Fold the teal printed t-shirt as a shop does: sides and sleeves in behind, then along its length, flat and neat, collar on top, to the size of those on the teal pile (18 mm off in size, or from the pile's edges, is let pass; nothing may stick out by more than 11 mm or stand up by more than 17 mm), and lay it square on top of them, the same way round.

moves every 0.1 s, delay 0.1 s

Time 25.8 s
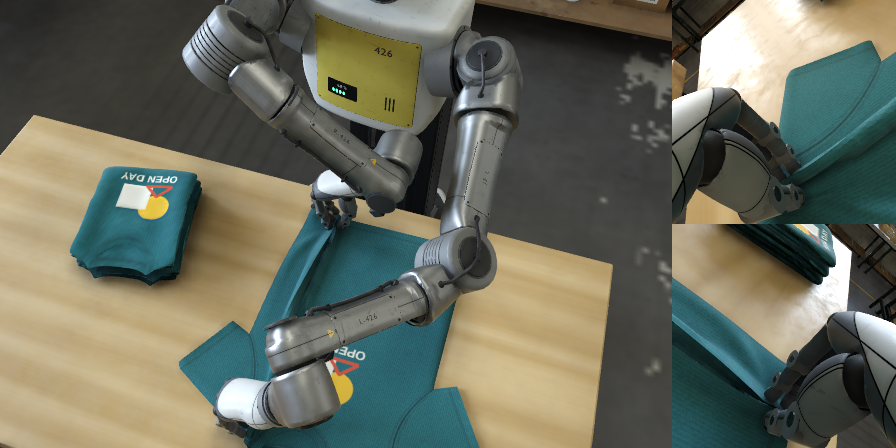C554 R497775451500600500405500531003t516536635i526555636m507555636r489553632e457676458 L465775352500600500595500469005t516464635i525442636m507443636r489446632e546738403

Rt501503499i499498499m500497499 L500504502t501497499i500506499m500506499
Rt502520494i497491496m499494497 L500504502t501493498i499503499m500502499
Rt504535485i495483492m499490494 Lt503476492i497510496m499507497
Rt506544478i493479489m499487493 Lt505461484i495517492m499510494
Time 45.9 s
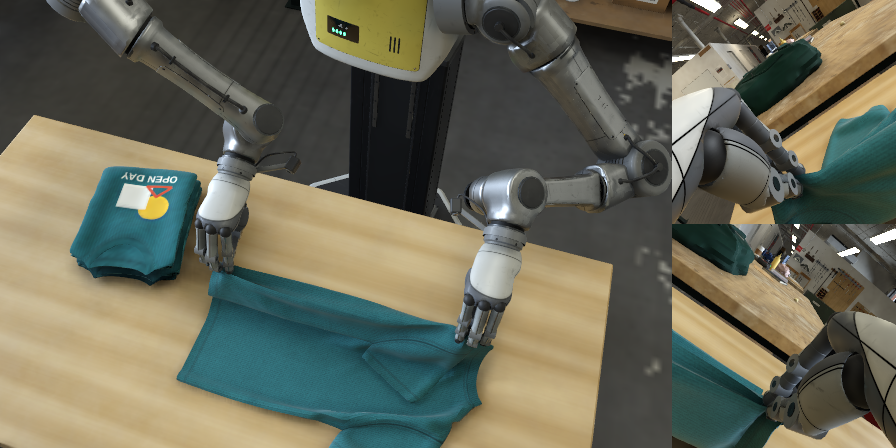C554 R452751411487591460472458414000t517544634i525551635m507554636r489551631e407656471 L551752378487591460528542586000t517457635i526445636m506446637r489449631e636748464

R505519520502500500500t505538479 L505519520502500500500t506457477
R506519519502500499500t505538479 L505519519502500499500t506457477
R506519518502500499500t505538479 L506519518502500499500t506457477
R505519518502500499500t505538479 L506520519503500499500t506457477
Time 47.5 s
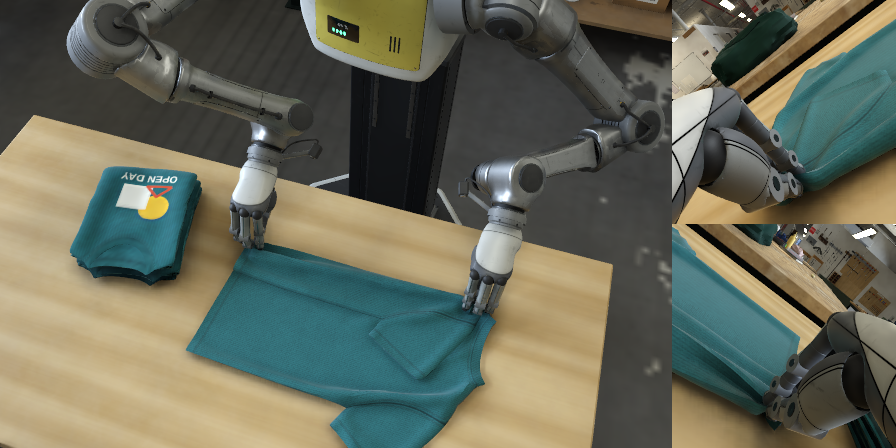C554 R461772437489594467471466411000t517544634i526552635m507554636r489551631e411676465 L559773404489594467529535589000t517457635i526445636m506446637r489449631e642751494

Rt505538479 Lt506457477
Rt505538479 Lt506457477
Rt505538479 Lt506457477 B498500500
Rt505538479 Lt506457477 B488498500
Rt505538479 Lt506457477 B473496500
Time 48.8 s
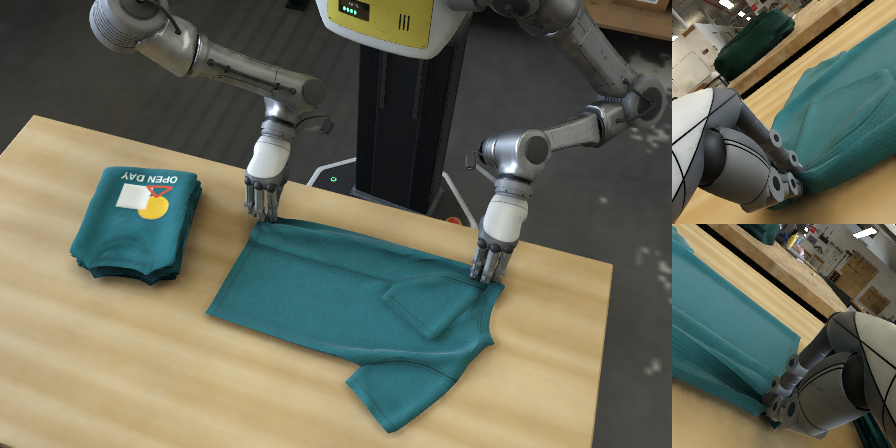C554 R466773453490594468471466411000t517544634i526551635m507553636r489551631e416676481 L564773421489594468529534589000t517457635i526445636m506446637r489449631e647751511

Rt505538479 Lt506457477
Rt505538479 Lt506457477
Rt505538479 Lt506457477
Rt505538479 Lt506457477
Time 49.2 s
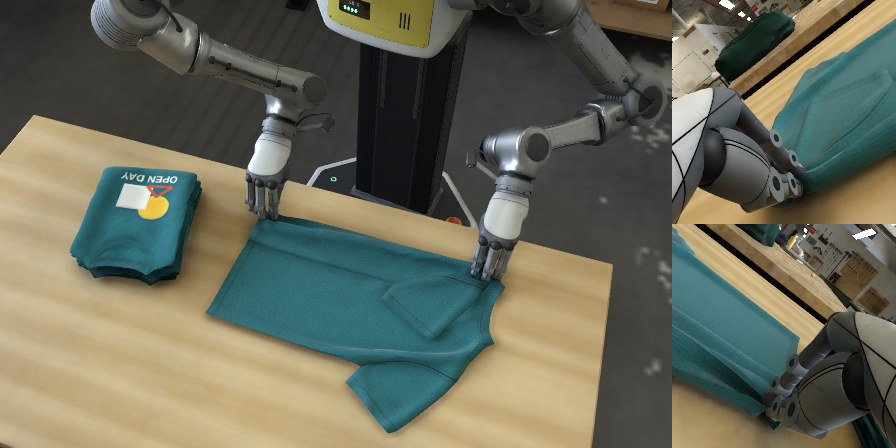C554 R466772454490594468471466411000t517544634i526552635m507553636r489551631e416676481 L565773421489594468529534589000t517457635i526445636m506446637r489449631e648751511

Rt505538479 Lt506457477
Rt505538479 Lt506457477
Rt505538479 Lt506457477e512485486
Rt505538479 Lt506457477e523469472
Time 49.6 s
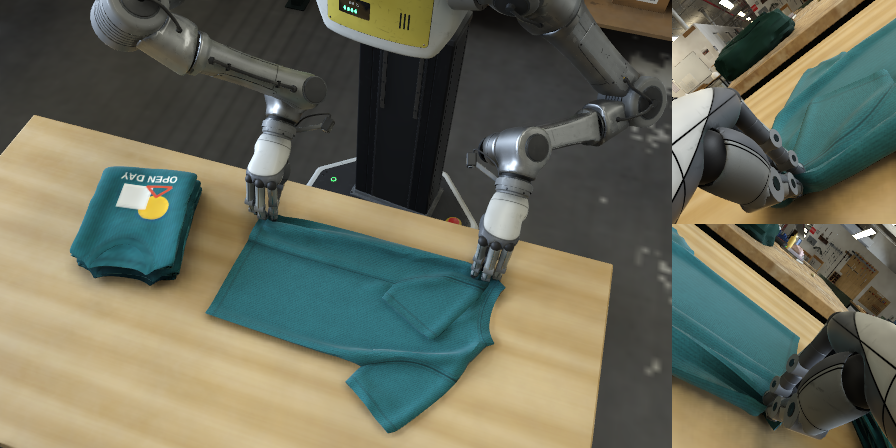C554 R466772454490594467471466411000t517544634i526552635m507553636r489551631e416676481 L565773422489594467529534589000t517457635i526445636m506446637r489449631e650749509

Rt505538479 Lt506457477e524461466
Rt505538479 Lt506457477e520460465
Rt505538479 Lt506457477e517459464
Rt505538479 L499499501t506457477e513460464
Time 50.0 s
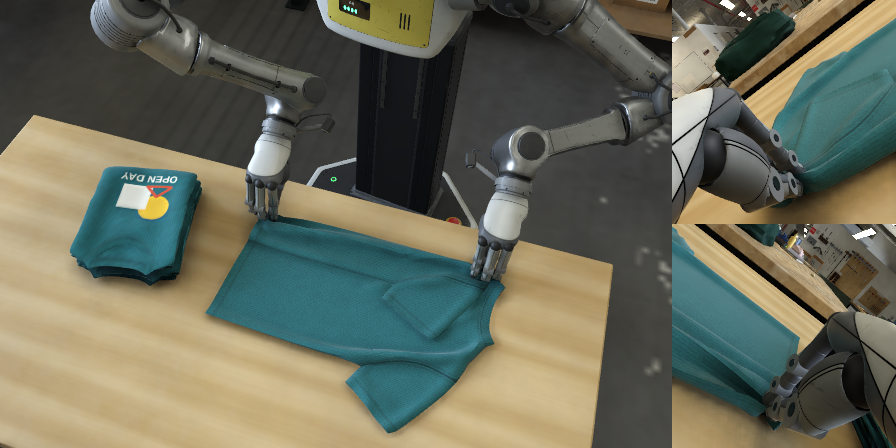C554 R466772454489594468471466411000t517544634i526552635m507553636r489551631e416676481 L565773421489594467529535589000t517457635i527445636m506446637r489449631e659732495

Rt505538479 Lt506457477e509460464
Rt505538479 Lt506457477e506460465
Rt505538479 Lt506457477e502462467
Rt505538479 Lt506457477e499464468
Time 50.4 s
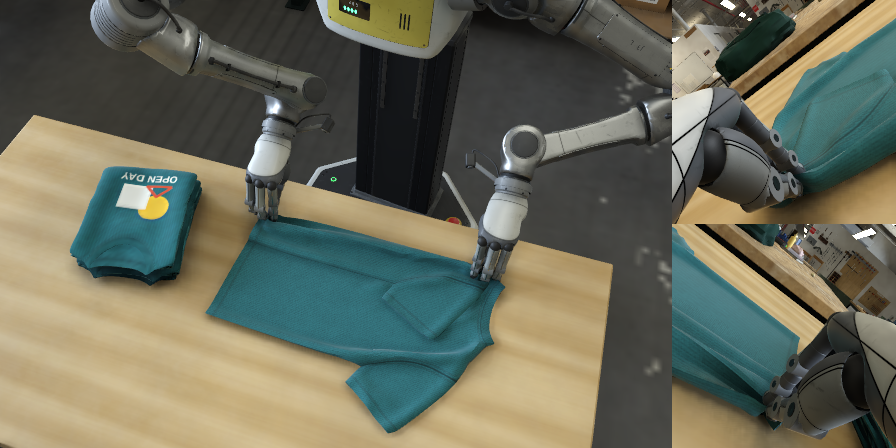C554 R466772454489594468471466411000t517544634i526552635m507553636r489551631e416676481 L564773421489594467529535589000t517457635i527445636m506446637r489449631e661716480

Rt505538479 Lt506458477e496467470
Rt505538479 Lt506458477e495470473
Rt505538479 Lt506458477e493473475
Rt505538479 Lt506458477e493475477
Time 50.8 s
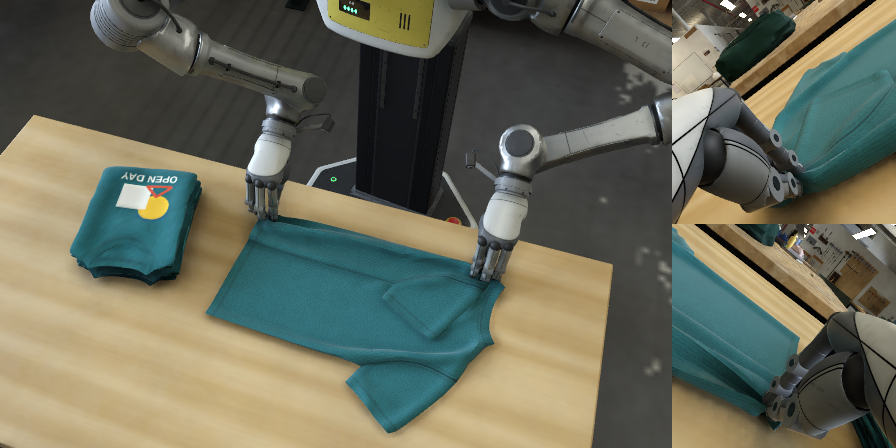C554 R466772454489594468471466411000t517544634i526552635m507553636r489551631e416676481 L565773421489594467529535589000t517457635i527445636m506446637r489449631e659703469

Rt505538479 Lt506458477e491478479
Rt505538479 Lt506458477e491479480
Rt505538479 Lt506458477e491481482
Rt505538479 Lt506458477e490483483
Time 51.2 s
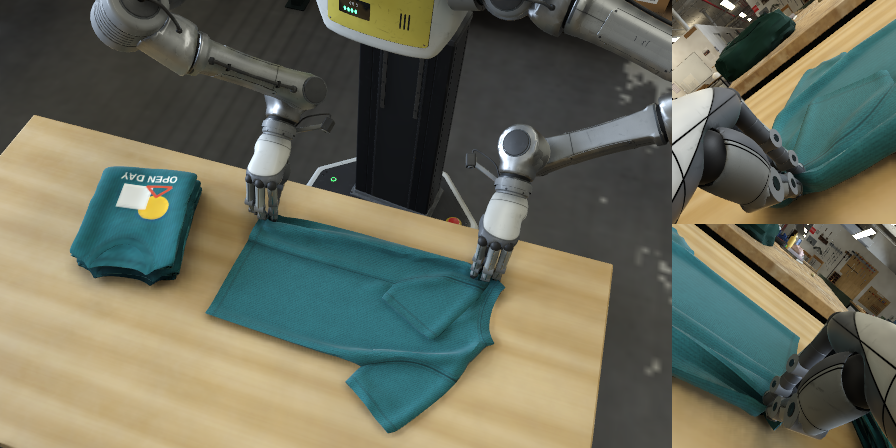C554 R466772454489594468471466411000t517544634i526551635m507553636r489551631e416676481 L564773421489594467529535589000t517457635i527445636m506446637r489449631e655695461

Rt505538479 Lt506458477e490482483
Rt505538479 Lt506458477e489483483
Rt505538479 Lt506458477e490485485
R499498501t505538479 L500497501t506458477
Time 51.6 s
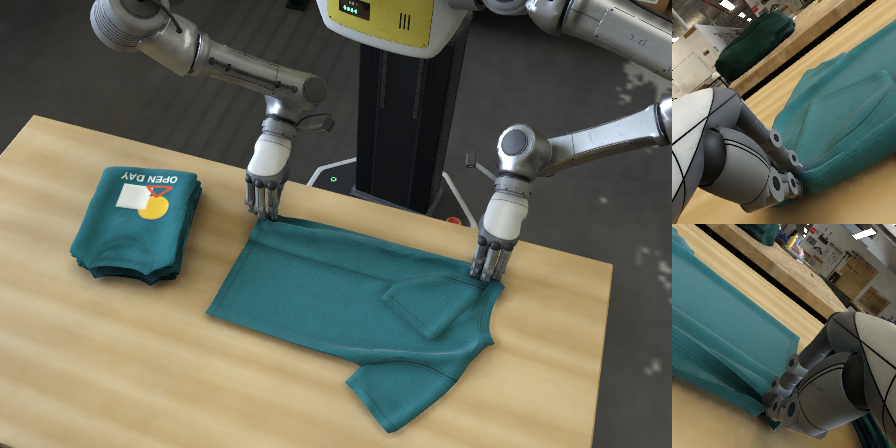C554 R466772454489594468471466411000t517544634i526551635m507553636r489551631e416676481 L565773421489594467529535589000t517457635i527445636m506446637r489449631e651688454

R499496500t505538479 L500495500t506458477
R499493499499500500500t505538479 L499493500t506458477
R498492498t505538479 L499491499499500500500t506458477
R498490496499500500500t505538479 L498488497t506458477
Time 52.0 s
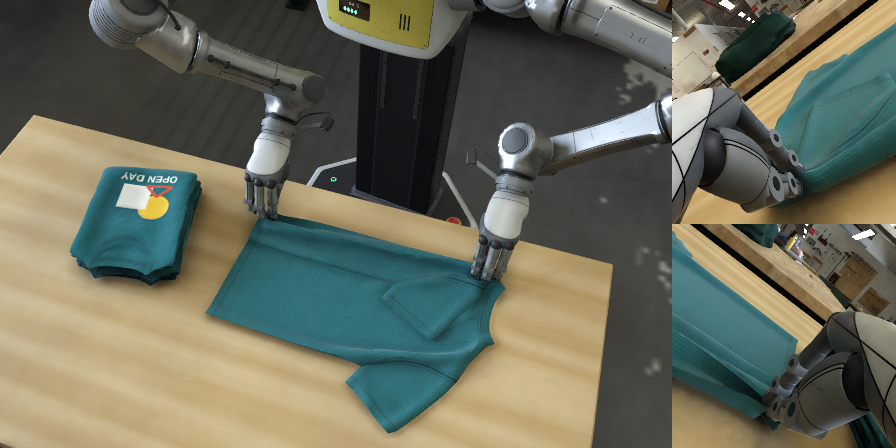C554 R466770453489594467471465411000t517544634i526551635m507553636r489551631e416674482 L565770421489594467529535589000t517457635i527445636m506446637r489449631e651685454

R498487496t505538479 L498486496499500500500t506458477
R497484495499500501500t505538479 L498484495498500500500t506458477
R497482494498500501500t505538479 L498482495t506458477e498487499
R497480493498500501500t505538479 L497480493498500501500t506458477e498487500
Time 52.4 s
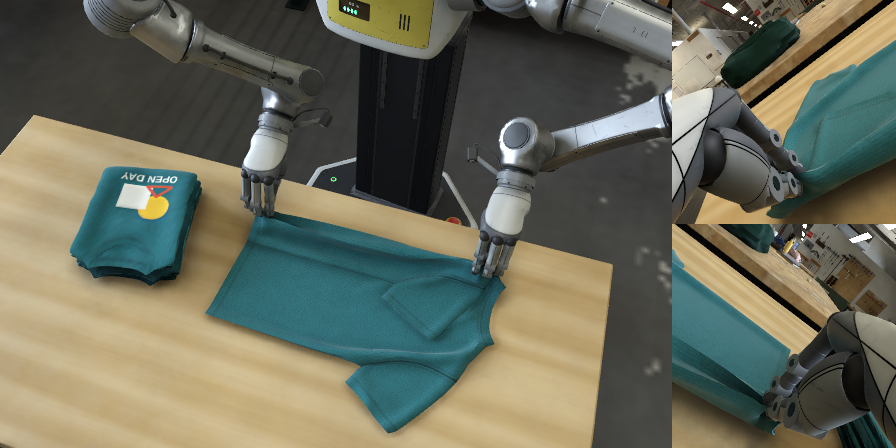C554 R465764450489593465471463411000t517544634i526551635m507553636r489551631e415668483 L564764418489593465529536589000t517457635i527445636m506446637r489449631e651681454

R496478492498500500500t505538479 L496477492t506458477
R496476491498500500500t505538479 L496475491498500501500t506458477
R495474490498500501500t505538479 L495474490t506458477e499482501
R496476490498500501500t505538479 L496476490497500500500t506458477e492475494
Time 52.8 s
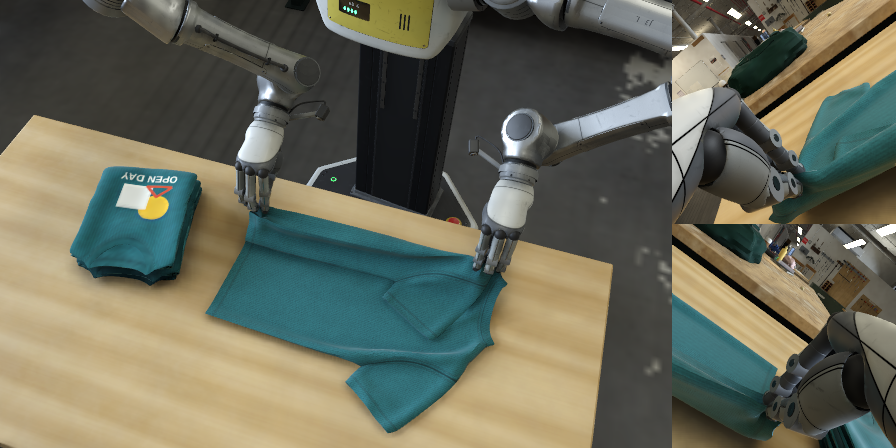C554 R463754446488592463472461412000t517544634i526551635m507553636r489551631e414658486 L562754413488592463528539588000t517457635i527445636m506446637r489449631e652674456

R496479491498500500500t505538479 L496479491t506458477e490472492
R496481492498500500500t505538479 L496480491498500501500t506458477e491474495
R496479491498500501500t505538479 L496479490498500501500t506458477e495478499
R495475488498500501500t505538479 L496475489498500500500t506458477e495480501
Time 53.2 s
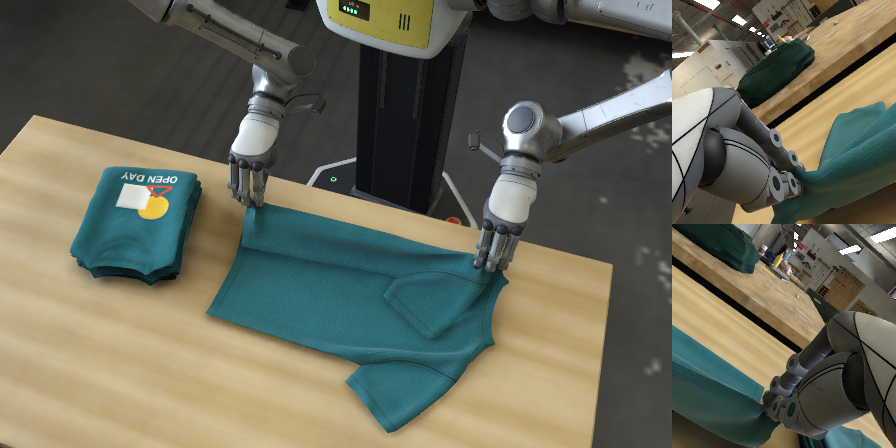C554 R462745441487591460472458414000t517544634i526551635m507553636r489551631e413651489 L560745409487591460528542586000t517457635i527445636m506446637r489449631e648663454

R495474487498500500500t505538479 L495473488498500500500t506458477e498483503
R494474487498500500500t505538479 L494473487498500500500t506458477
R495475486498500501500t505538479 L494474486498500501500t506458477
R494475486498500501500t505538479 L494474486497500501500t506458477e504499505
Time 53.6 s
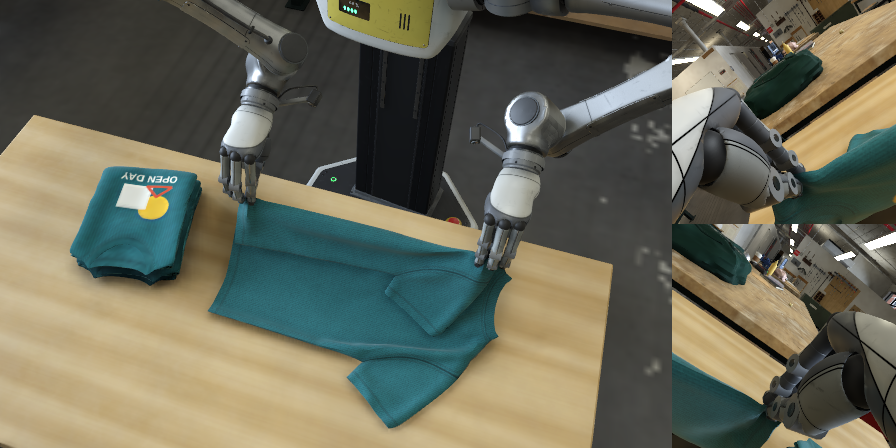C554 R460734434486590458472456415000t517544634i526551635m507553636r489551631e412642494 L558734402486590458528544585000t517457635i527445636m506446637r489449631e649658456

R494474485497500501500t505538479 L495474485t506458477
R494475485t505538479 L495475485497500500500t506458477
R494475485498500500500t505538479 L494474485497500501500t506458477
R493476485498500500500t505538479 L494475485497500501500t506458477
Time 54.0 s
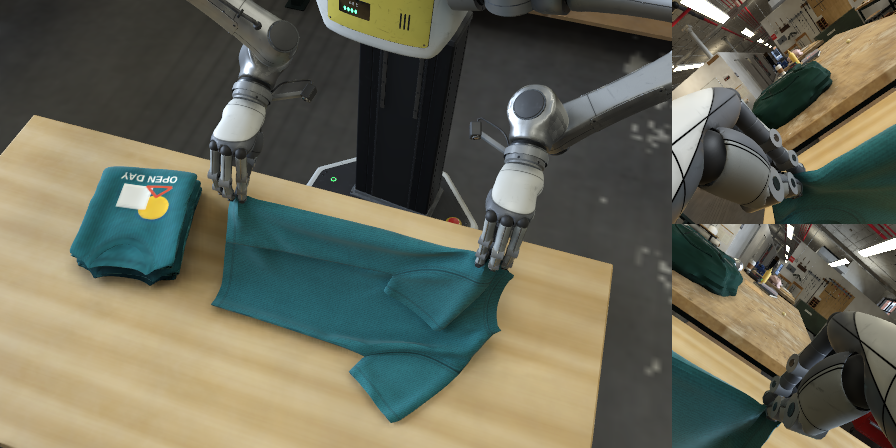C554 R457724427485588456473453416000t517544634i526551635m507553636r489551631e411635499 L556724395486588455527547584000t517457635i527445636m506446637r489449631e650657458

R493476484497500501500t505538479 L493476484t506458477
R494476484497500501500t505538479 L493476483497500501500t506458477
R494477483497500501500t505538479 L494476483t506458477
R493477483t505538479e502490506 L494477484497500501500t506458477
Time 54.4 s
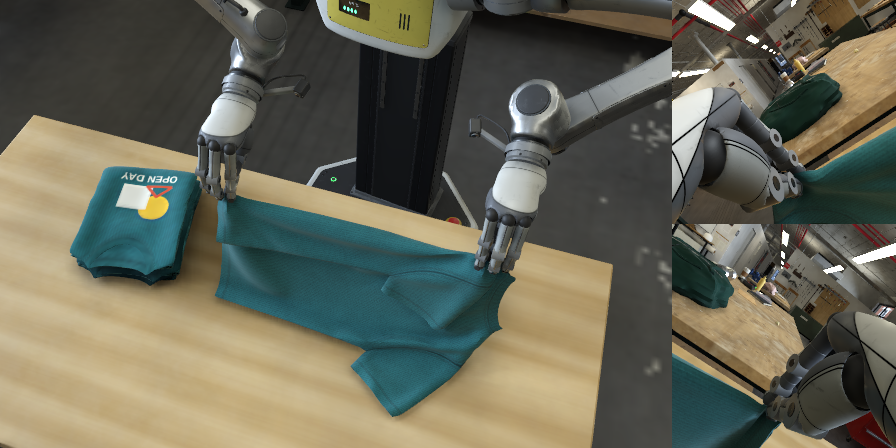C554 R455714419484586452473450418000t517544634i526551635m507553636r489551631e411631502 L553714387485587453527550582000t517457635i527445636m506446637r489449631e648655458

R493477483497500500500t505538479e503490506 L494477483t506458477
R493477483497500500500t505538479e501493505 L493476483497500500500t506458477
R493477483497500501500t505538479 L493476483497500501500t506458477
R493477483497500501500t505538479 L493477483t506458477
